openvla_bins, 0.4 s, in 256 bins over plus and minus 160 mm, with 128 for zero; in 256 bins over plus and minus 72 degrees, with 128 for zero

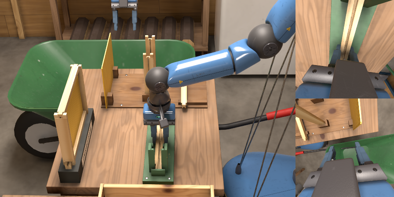R -84 -270 1858, 2 96 29, -100 0 7, 60. L 39 125 1548, 4 80 60, 100 0 -7, 25. Base. Camera 1052, -4 -80 -60

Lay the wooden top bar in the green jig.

128 128 128 128 128 128 163 128 128 128 128 128 128 130 128 128 128
